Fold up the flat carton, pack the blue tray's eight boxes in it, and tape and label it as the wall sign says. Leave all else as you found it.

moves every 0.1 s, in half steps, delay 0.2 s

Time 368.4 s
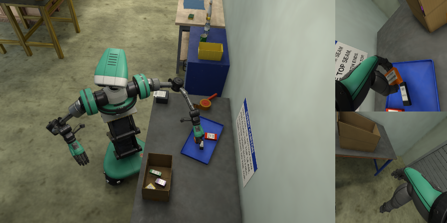C550 R377842442500600500565500424096t515490623i521604624m504604626r488605622l472603603e312847503 L570878497517598503489499599046t515485624i523424625m506424625r490457556l478458551e537833602

L422464411498518499500
L423464414498516499500
L424466416499516502500
L424466416499516502500
L424466416500518500500
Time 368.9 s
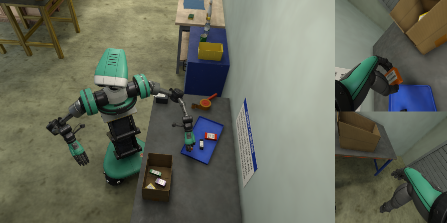C550 R377842442500600500565500424096t515490623i521604624m504604626r488605622l472603603e312847503 L551869475517599500504500600046t515485624i523424625m506424625r490457556l478458551e536844581

L423466416498518499500
L423466416498516499500
L423468416500516500500
L423472416500516500500
L423478416498518499500
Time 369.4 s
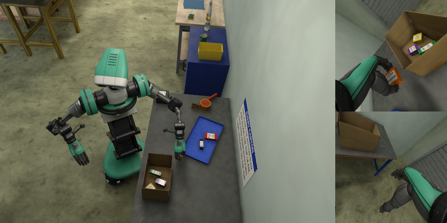C550 R377842442500600500565500424096t515490623i521604624m504604626r488605622l472603603e312847503 L533862455517599498518499598046t515485624i523424625m506424625r490457556l478458551e531845557

L423486416498518499500
L423494416498516499500
L424498418500516500500
L434500429500514500500
L453500448497510501500t500485498i500507499
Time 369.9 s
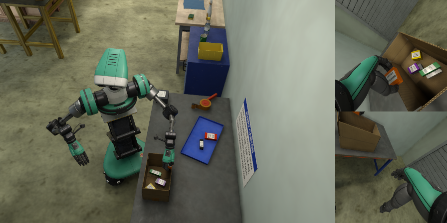C550 R377842442500600500565500424096t515490623i521604624m504604626r488605622l472603603e312847503 L512859431516599495533499594046t515485624i523424625m506424625r490457556l478458551e520841535

L472500469497506501500
hold
hold
L502500501
hold
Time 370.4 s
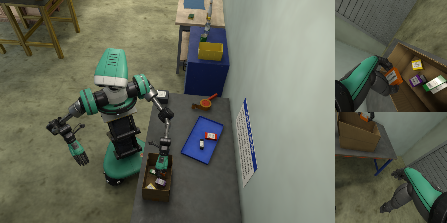C550 R377842442500600500565500424096t515490623i521604624m504604626r488605622l472603603e312847503 L507859426516599494537500593046t515485624i524424625m506424625r490457556l478458551e514838528

L500504500
L500516500
L501538498500498500500
L501568498
L501590498
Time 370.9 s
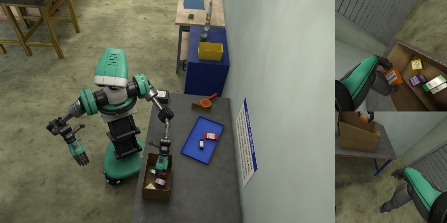C550 R377842442500600500565500424096t515490623i521604624m504604626r488605622l472603603e312847503 L507864425516599494536500593046t515485624i524424625m506424625r490457556l478458551e514840529

L502600501
L500600500
L499600502
L499592502
L501574503
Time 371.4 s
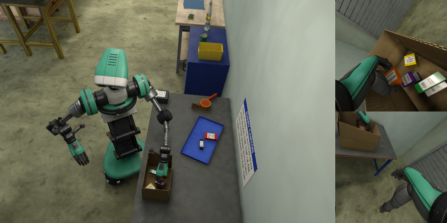C550 R377842442500600500565500424096t515490623i521604624m504604626r488605622l472603603e312847503 L507887425516599494536500593046t515485624i524424625m506424625r490457556l478458551e511849532

L500550500
L500528500
L500514500
hold
hold
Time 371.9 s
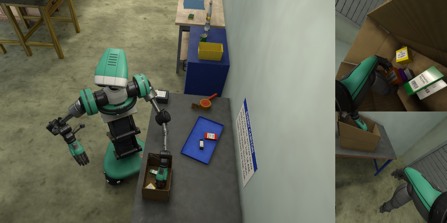C550 R377842442500600500565500424096t515490623i521604624m504604626r488605622l472603603e312847503 L507899425516599494536500593046t515485624i524424625m506424625r490457556l478458551e508852533

Lt502485498
L499502502501498498500
L499504502
L499506502
L500498500
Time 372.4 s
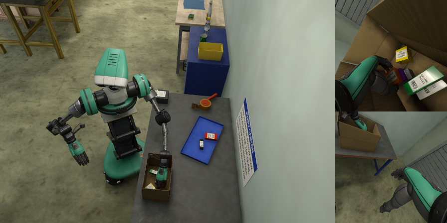C550 R377842442500600500565500424096t515490623i521604624m504604626r488605622l472603603e312847503 L507899425517598494535500594046t515485624i524424625m506424625r490457556l478458551e508853533

hold
hold
hold
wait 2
Lt501492499i499504499m500504499
Lt500499500i500501500m500501500
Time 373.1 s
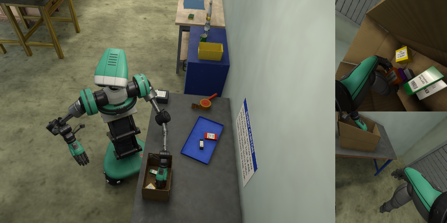C550 R377842442500600500565500424096t515490623i521604624m504604626r488605622l472603603e312847503 L507899425517598494535500594049t515487624i524423625m506423625r490457556l478458551e508852533

Lt500501500i500499500m500499500
Lt500501500i500498500m500498500
Lt500502500i500498500m500497500
Lt500502500i500497500m500497500
Lt500505500i500494500m500494500r500501502l500501501
Lt500504500r500502506l501502505
Lt500502500m500496500r500501504l500502504
Lr500503505l501502504
Lr500502504l500501504
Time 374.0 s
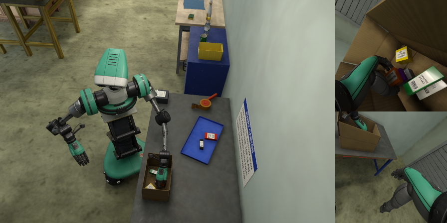C550 R377842442500600500565500424096t515490623i521604624m504604626r488605622l472603603e312847503 L507899425517598494535500594059t515491624i524417625m506417625r490459559l478460553e508852533

Ll501501504
L500496500r500500502l500500503
L500490500r500500502
L500478500l500500501
L499460502r500499501
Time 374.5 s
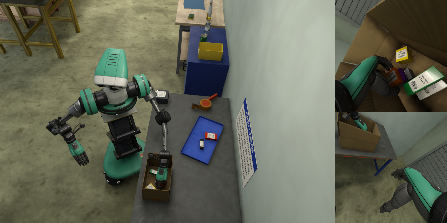C550 R377842442500600500565500424096t515490623i521604624m504604626r488605622l472603603e312847503 L507899425517598494535500594060t515491624i524416625m506416625r490461564l479461559e508852533

L499438502r500499501
L502418501
L500406500
L500398500
L499396502
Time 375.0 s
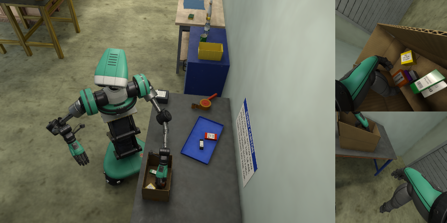C550 R377842442500600500565500424096t515490623i521604624m504604626r488605622l472603603e312847503 L507885425517598494535500594060t515491624i524416625m506416625r490460566l478461560e511848532

L499402502
L499418502499502502500
L500442500
L500466500
L500486500
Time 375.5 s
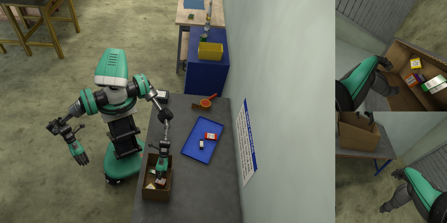C550 R377842442500600500565500424096t515490623i521604624m504604626r488605622l472603603e312847503 L507861425516598493536500593060t515491624i524416625m506416625r490460566l478461560e513840529

hold
hold
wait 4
L507500509500494500500t500495500i500505500m500505500
L518500518500488500500
L535500536499480502500t500495500i500505500m500505500
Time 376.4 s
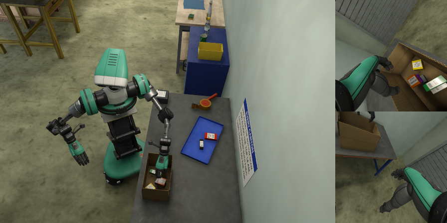C550 R377842442500600500565500424096t515490623i521604624m504604626r488605622l472603603e312847503 L508859426516599494535500594059t515490624i524417625m506417625r490460566l478461560e514839529

L547498548498472504500t500496500i500504500m500504500
L558500559497464503500t500496500i500502500m500502500r500500499
L561500562497462503500t500499500r499500500
L562502565498462504500t500498500i500501500m500502500e537514561
L560506564500462504500t499500500m500501500
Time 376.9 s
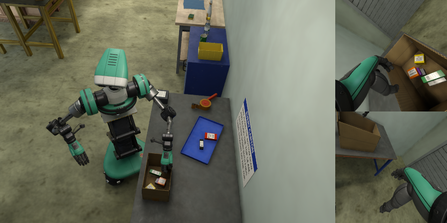C550 R377842442500600500565500424096t515490623i521604624m504604626r488605622l472603603e312847503 L518859437516599495513503599046t515484624i524423625m506423625r490460566l478461560e521845540

L561514562498460504500
L563524563498460504500m500499500r501500500
L563530563498462504500
L562536565498462504500
L562540565498462504500
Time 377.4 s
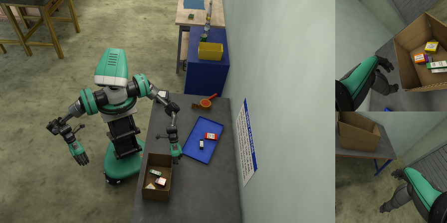C550 R377842442500600500565500424096t515490623i521604624m504604626r488605622l472603603e312847503 L533862453513599498479504598045t515483624i524423625m506423625r490460566l478461560e528849556

L562542565498462504500
L561544562500462504500
L561544562500462504500
L562544565498462504500
L562544565498460504500
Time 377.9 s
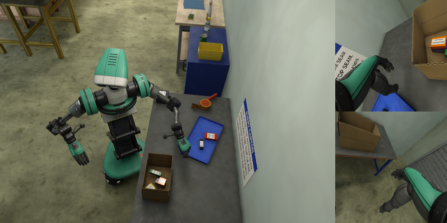C550 R377842442500600500565500424096t515490623i521604624m504604626r488605622l472603603e312847503 L550874471509600501445504583045t515484624i524423625m506423625r490460566l478461560e531852572

L562544565498460504500
L562542565498462504500e504496547
L560544564498462504500e505494545
L562544565499462502500
L562544565499462502500
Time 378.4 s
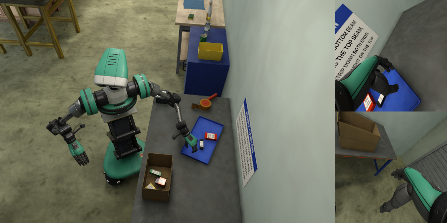C550 R377842442500600500565500424096t515490623i521604624m504604626r488605622l472603603e312847503 L564884486506600501422504563045t515484624i524423625m506423625r490460566l478461560e531852585

L562542565498462504500
L562542565498460504500
L560544564498460504500
L556544563498462504500
L552540557498466504500
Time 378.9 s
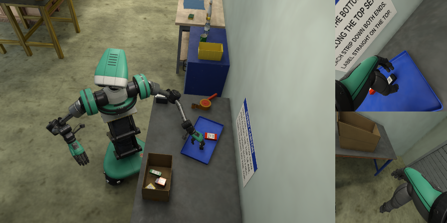C550 R377842442500600500565500424096t515490623i521604624m504604626r488605622l472603603e312847503 L579895502502600501405502532045t515484624i524423625m506423625r490460566l478461560e530853593

L539528542499476502500
L525518528500484500500
L512508514
hold
L500498500
